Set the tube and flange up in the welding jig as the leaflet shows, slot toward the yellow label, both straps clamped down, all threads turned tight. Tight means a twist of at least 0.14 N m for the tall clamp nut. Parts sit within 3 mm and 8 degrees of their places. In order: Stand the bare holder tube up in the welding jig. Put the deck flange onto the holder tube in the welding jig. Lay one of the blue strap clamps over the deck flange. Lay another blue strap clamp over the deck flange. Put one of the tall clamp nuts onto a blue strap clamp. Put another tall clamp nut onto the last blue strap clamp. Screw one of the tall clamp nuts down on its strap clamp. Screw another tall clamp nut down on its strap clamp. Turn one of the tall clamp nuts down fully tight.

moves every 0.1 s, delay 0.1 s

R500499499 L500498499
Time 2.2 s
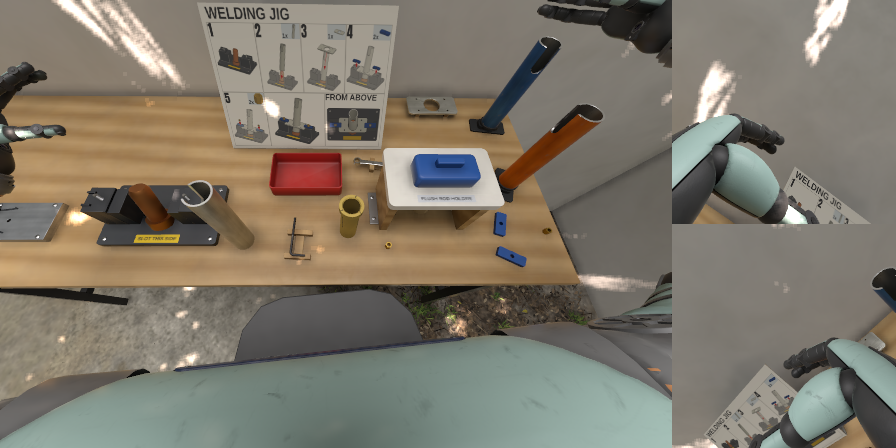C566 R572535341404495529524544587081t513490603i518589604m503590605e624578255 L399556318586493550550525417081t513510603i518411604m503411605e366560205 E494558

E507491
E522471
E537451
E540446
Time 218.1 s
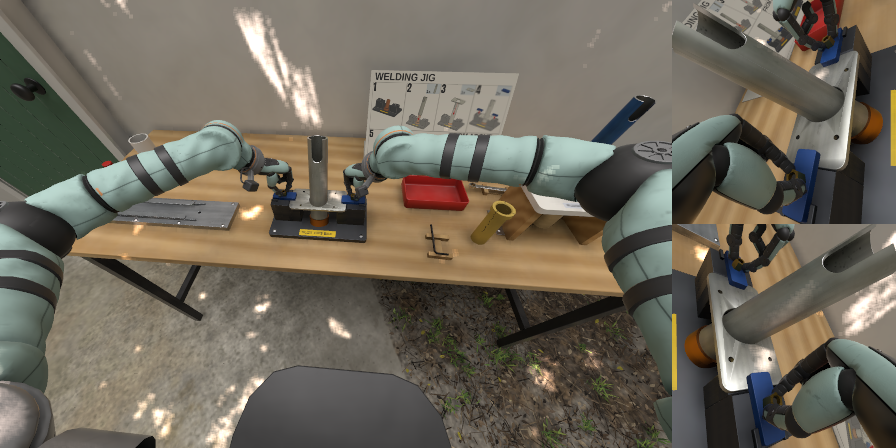C552 R509608354500600499460501591001t512530604i514550605m505537554e581545296 L462608358499600500417499444002t513470603i513449605m506462553e393564292 E505545

R500498499501552499500e465488509 L501498499500544499500
R500498499501552499500 L501498499500529499500
R500498499501550499500t502510497i501489496 Lt500492497i502510497
R500498499501532499500t501504499i500497499 Lt500497499i501504499
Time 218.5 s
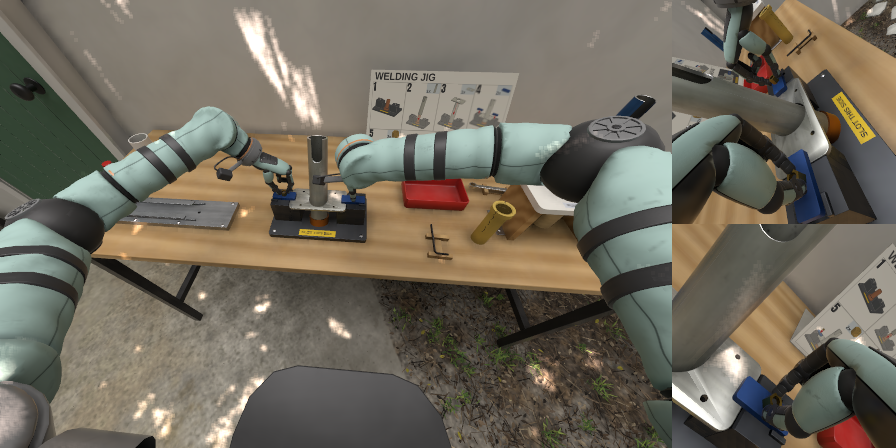C552 R509608354499600499535501594002t512529604i514549605m505538553e565541299 L463608357500600500401500484002t514471604i513450605m506462552e399566295 E505545

R500498499501512499500t501500500i500501500m500500501 L501498498500500500500t500501500i500499500
Rt501499500i500502500 Li500499500
Rt501499500i500502500 Lt500502500i500498500
Rt501498500i500503500 L501499499t500502500i500498500
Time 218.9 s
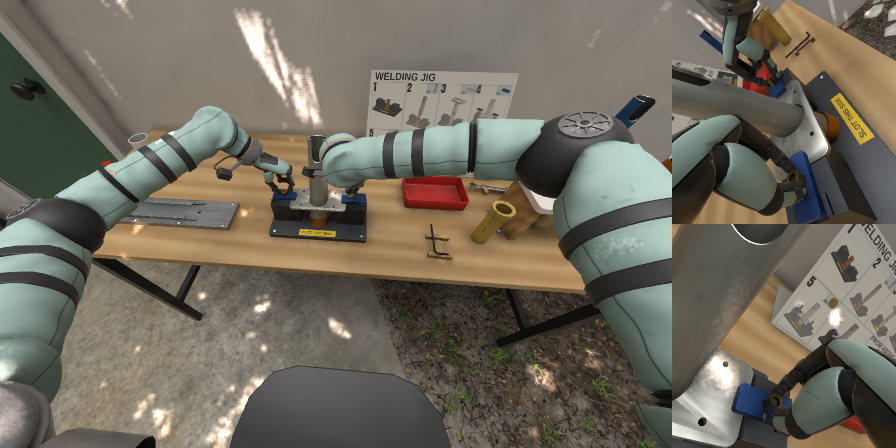C552 R509608354500600500545500589005t512527604i513551605m505538554e562540300 L463607357500600500401500484005t513473604i513448605m506462552e399566295 E505545

Rt501495499i500505500 Lt500505500i499495500m500500501
Rt501493500i500506500m500501503 Lt500506500m500501505
Rm500499506 Li500496500
R501498498t500497501m500499506 Lm500500505
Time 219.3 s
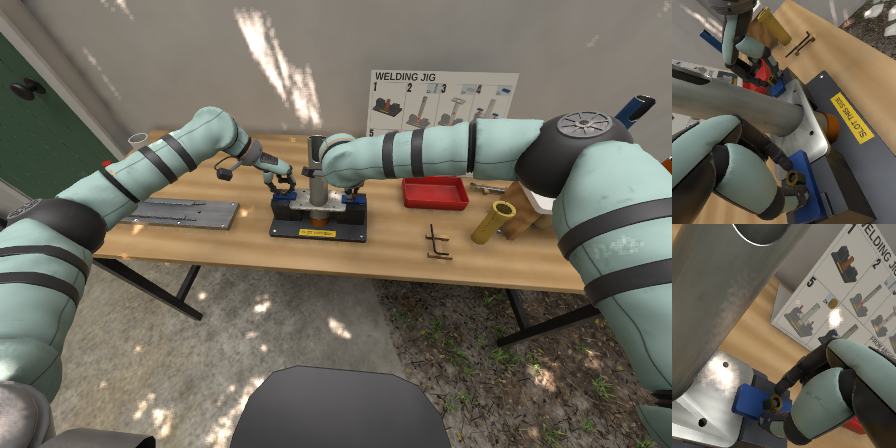C552 R509608354500600500545500589014t513521604i513557605m505538556e562540300 L463608357500600500401500484012t513478604i513443605m506463556e399566295 E505545

Ri499501500m500499505 Lt500502500i500498500m500500504
Rm500500502 Lm500500505
Rm500500502 Lt500501501
hold
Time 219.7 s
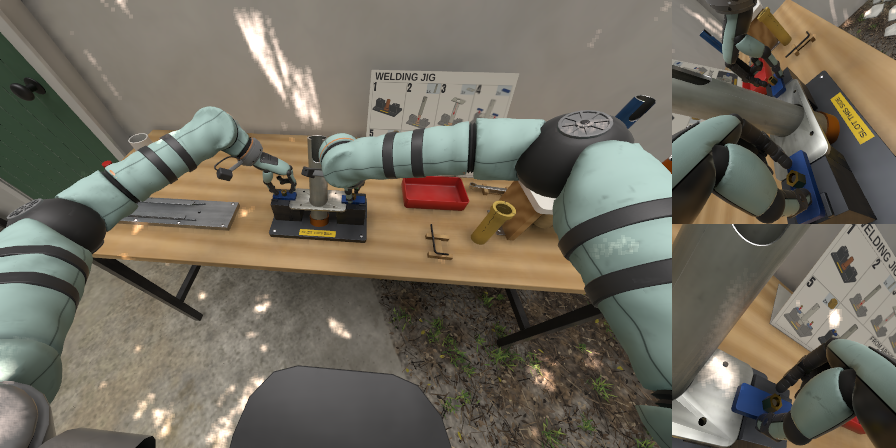C552 R509608354500600500545500589015t513520605i513558605m505537561e562540300 L463608357500600500401500484015t513480604i513441605m506464561e399566295 E505545

hold
R501499499500479500500m500500501 L501498499500479501500
R501499499500458500500e537508496 L501498499500458501500t500496500i500502500
R502498498500451501500 L501498497501452500500i500504501
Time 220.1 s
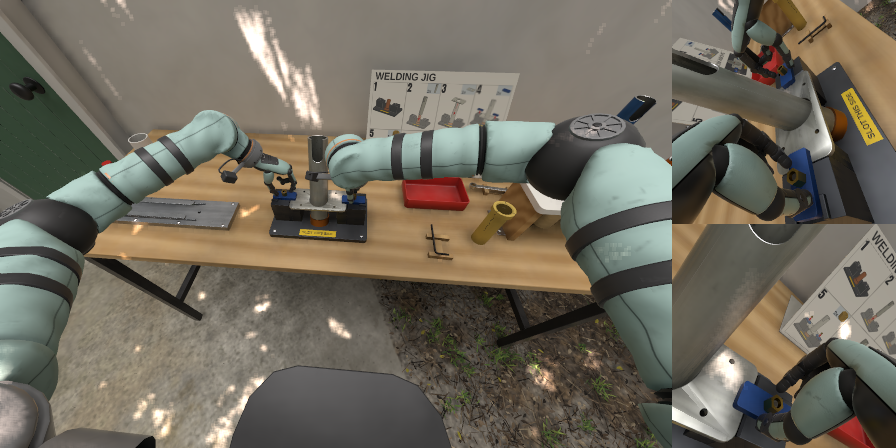C552 R509608353500600499524501597015t513520605i513558605m505536562e566541299 L463608357499600500408499462015t513480605i513441605m506463562e398565294 E505545

R502498498500450501500 L502498497501452499500
R502499499500449501500 L502498499501452499500t500497499i500502499e501497501
R501499499500449501500 L501498500501455499500t500499500i500502500
R501498500500450501500 L500498500501472499500i500501500
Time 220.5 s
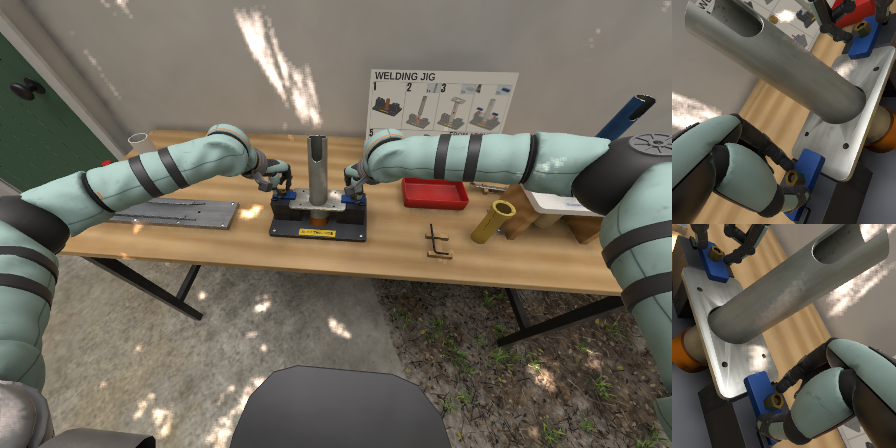C552 R508608353501600499443501582015t513520605i513558605m505536562e582546296 L463608357500600500463500407009t513475604i513445605m506463562e393561293 E505545

R501499500500450501500t500504500i500499501 L500498499501490500500
R500499500500451501500i500497501
R500498499500450501500t500502499i500498500
R500498498500450501500t501506499i501495499
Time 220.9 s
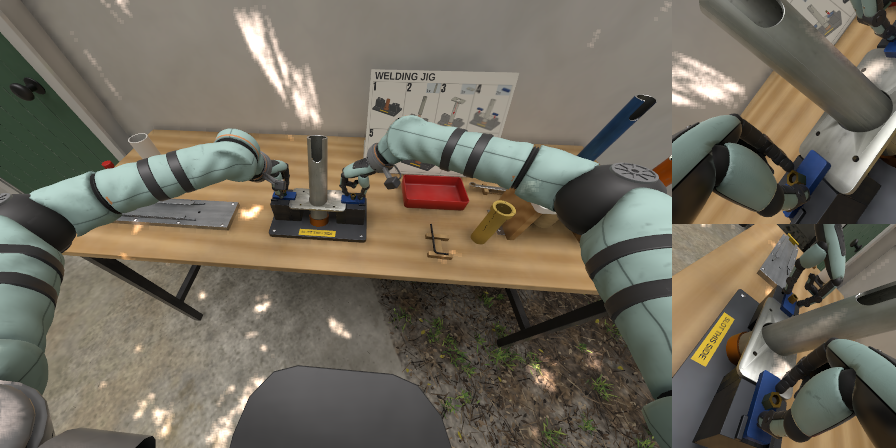C552 R509608354501600500404501529011t513523605i513557606m505536562e582554296 L463607357500600501472501404009t513476605i513445606m506463562e393561293 E505545

R500499498500454501500t500501500i500498500
R499499498500471501500
R499499498500490500500
hold
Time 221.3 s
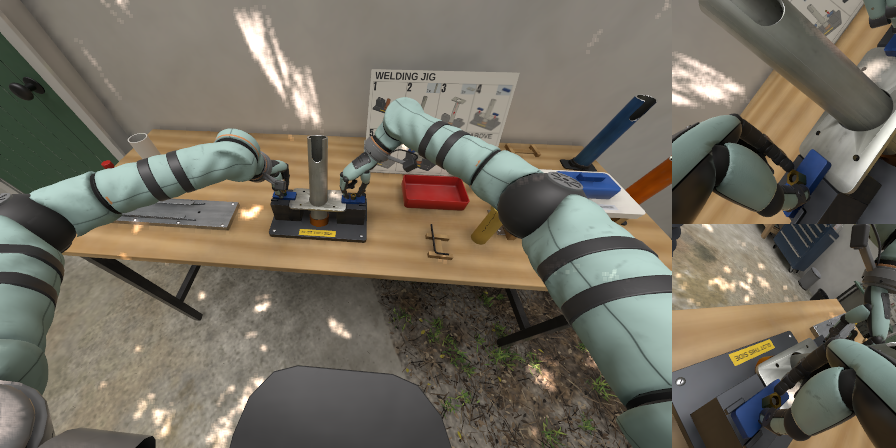C552 R508608354499600500403499475009t513525605i513555606m505537562e566560298 L463607357500600501472501404009t513476605i513445606m506463562e394561293 E505545

R502498498500500499500t500502500i500496500 Lt499497500i500504500
Rt500502499i500496499 Lt500497499i500504499
Rt500508498i501491498m500500499 Lt500492498i501509498m500500499
Rt500501500i500498500m499500500 Lt500499500i500502500m499500500
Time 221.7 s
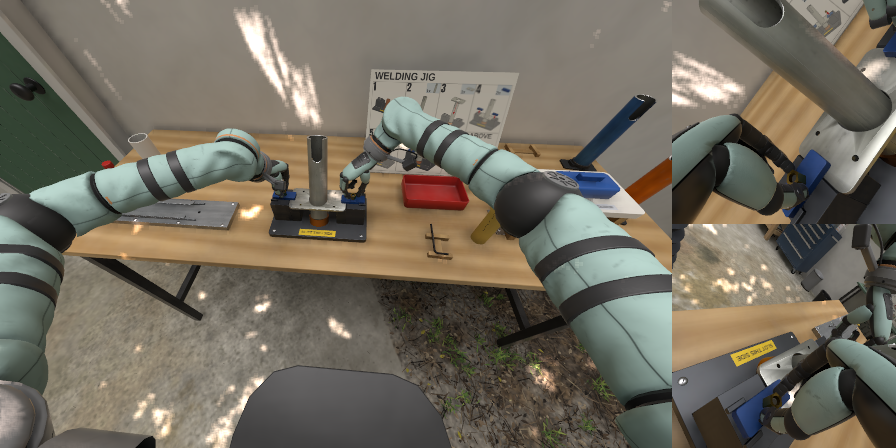C552 R508608354500600500403499475005t513526604i513552605m505537562e565559299 L463607357500600501472501404005t513473604i513448605m506463562e394561293 E505545

Rt500504499i501494498m500500499 Lt500495499i501507498m500500499
Rt501509497i502489496m500500498 Lt501490497i502511496m500500497
R501498498500503500500t501514495i502486494m500500497 L501499499500503500500t501486495i502515494
R501498498500517500500i502487495 L501499498499520500500t501488496i502513495m500500497
R501498498500532500500t501512496m500500497 L500498498499539501500t501487496i502513495m500500497
